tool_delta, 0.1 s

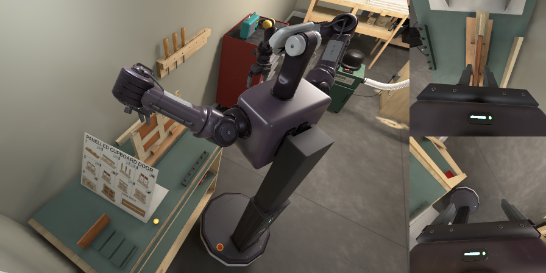R 338 720 1030, 0 100 0, 87 0 50, 110. L -258 773 740, 0 100 0, -87 0 50, 28. Base. Camera 1050, 4 76 64, 100 -5 0

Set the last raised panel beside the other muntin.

R500501500 L518496474500500500500 B500500500
